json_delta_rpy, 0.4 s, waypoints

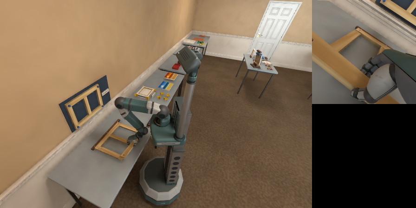R 337 -18 71, 9 21 -97, 90 -44 -1, 36, tips 17 20 124, 22 71 126, 4 71 126. Base. Camera 206 870 1268, -8 -79 -61, -100 7 4

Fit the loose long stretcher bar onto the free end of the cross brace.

{"arm": {"position": {"x": -20.6, "y": 0.8, "z": -46.4}, "rotation": {"roll": 0.2, "pitch": -0.2, "yaw": -0.7}, "grip": 0.22, "thumb": {"thumb_x": 3.2, "thumb_y": 32.9, "thumb_z": -11.0}, "index": {"index_x": -1.3, "index_y": -23.4, "index_z": -7.3}, "middle": {"middle_x": 0.1, "middle_y": -10.9, "middle_z": -3.6}}}
